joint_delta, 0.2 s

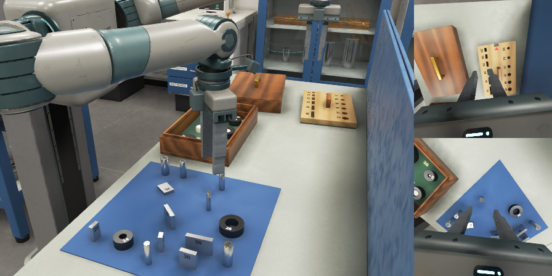R joints 101 47 -95 110 -82 90 23, 569 -250 89, -1 1 -100, 62 -78 -1, 61. L joints 108 44 -100 70 -79 96 -60, 706 402 166, 0 0 -100, 100 8 0, 32. Torso joints 636. Base. Camera 788 -891 484, -30 84 -45, 94 34 0

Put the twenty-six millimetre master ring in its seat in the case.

R493524493415484504392500 L500500500499500500500500 B500500500
